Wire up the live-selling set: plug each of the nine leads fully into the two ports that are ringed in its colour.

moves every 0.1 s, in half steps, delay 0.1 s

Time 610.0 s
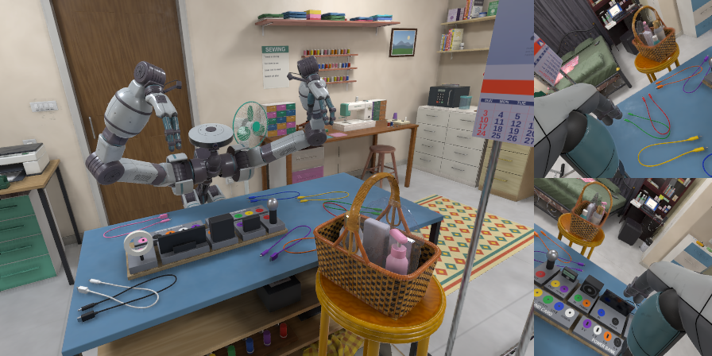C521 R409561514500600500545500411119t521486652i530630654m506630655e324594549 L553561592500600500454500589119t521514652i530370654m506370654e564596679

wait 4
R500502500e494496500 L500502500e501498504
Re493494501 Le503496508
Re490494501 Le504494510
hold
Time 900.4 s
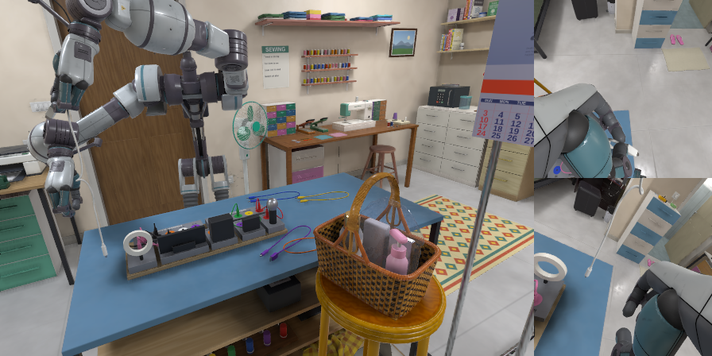C521 R346599454500600500519500402009t524537633i526579636m508554593e265576561 L374519431438578508448451570000t524451633i527430636m509445582e466489532

hold
hold
hold
hold
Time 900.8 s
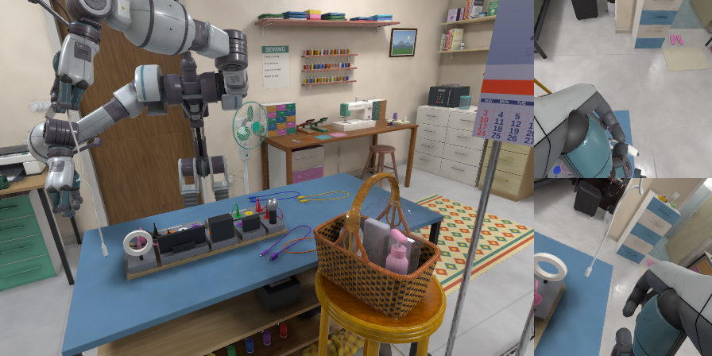C521 R346599454500600500519500402009t524537633i526579636m508554593e265576561 L374519431438578508448451570000t524451633i527430636m509445582e466489532

hold
hold
hold
hold
hold
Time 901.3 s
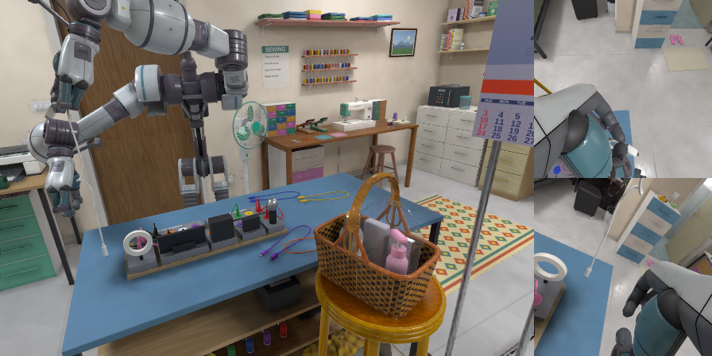C521 R346599454500600500519500402009t524537633i526579636m508554593e265576561 L374519431438578508448451570000t524451633i527430636m509445582e466489532

hold
hold
hold
hold
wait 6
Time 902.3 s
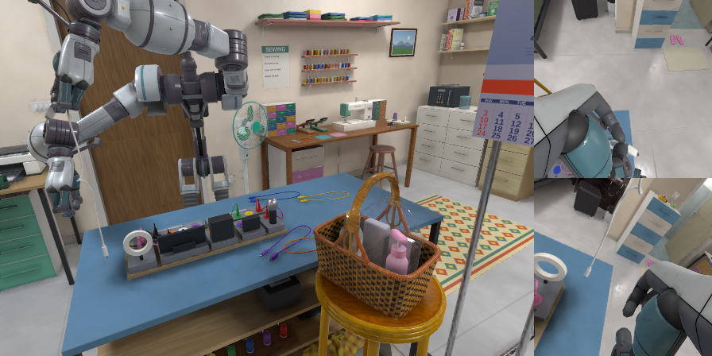C521 R346599454500600500519500402009t524537633i526579636m508554593e265576561 L374519431438578508448451570000t524451633i527430636m509445582e466489532

hold
L510500493
L520500486
L527500479
L527500479
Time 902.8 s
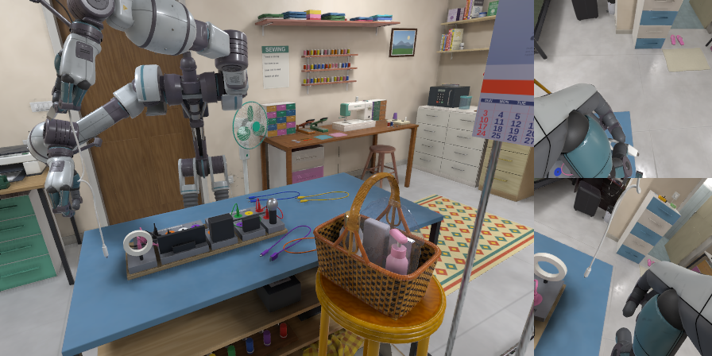C521 R346599454500600500519500402009t524537633i526579636m508554593e265576561 L376519429438578508448451570000t524451633i527430636m509445582e466490532

L524500482
L524500482e501496501
L524500482500498500500
L527498482
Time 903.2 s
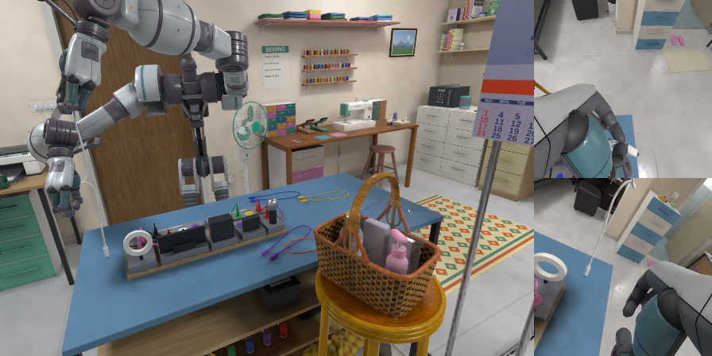C521 R346600454500600500519500402009t524537633i526579636m508554593e265576561 L381520425438578508448451570000t524451633i527430636m509445582e467490531

L525500483
L525500480
L525500480
L523500483
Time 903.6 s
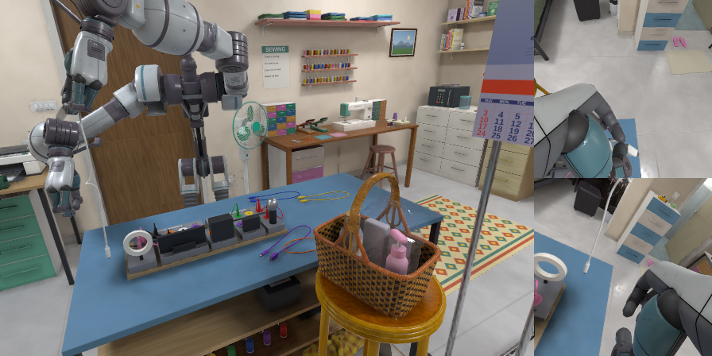C521 R346599454500600500519500402009t524537633i526579636m508554593e265576561 L387519421438578508448451570000t524451633i527430636m509445582e466491531

L514500489
hold
hold
hold
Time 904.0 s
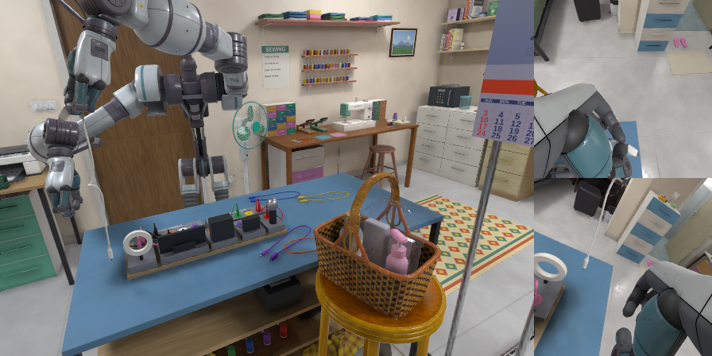C521 R346599454500600500519500402009t524537633i526579636m508554593e265576561 L389519420438578508448451570000t524451633i527430636m509445582e466491531

hold
R494500483 L501516501
R486500463 L504534501
R475500438 L520558503500502500500
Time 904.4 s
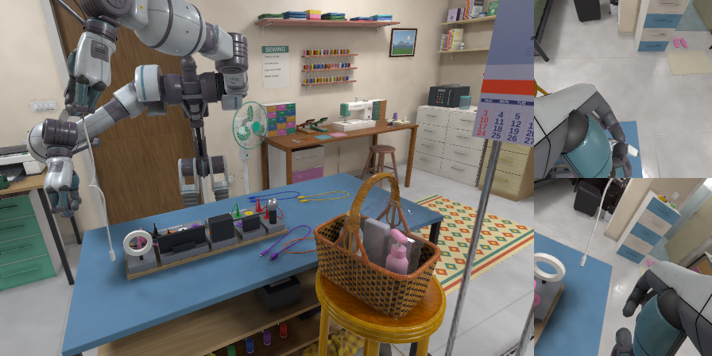C521 R345599452500600500519500402009t524537633i526579636m508554593e266576561 L389521420438578508447451570000t524451633i527430636m509445582e466492531

R469498426 L541570504e564530502
R472498435 L572568510i501503498e590528509
R483498458499500499500 L595558516i501504498e603526516
R494500483 L606556521e607532520
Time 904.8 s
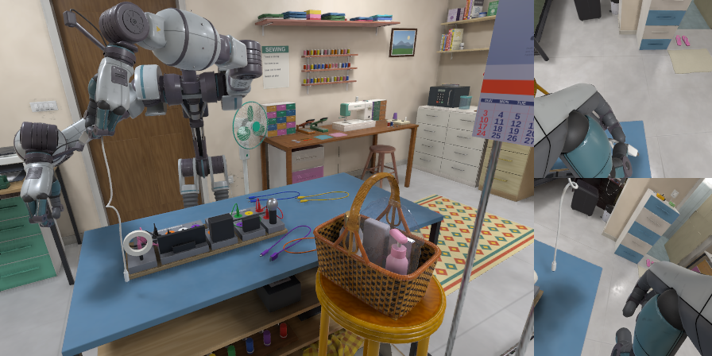C521 R340599439500600501519501402009t524537633i526579636m508554593e270576555 L399534421438578508448452570000t524451633i527430636m509445582e478497531

R499496496 L603556521m500500499e600532524
L599562520t501495498i501505498e593536526
L596570517t500497499i500503499e586538527
L593576514e579542528
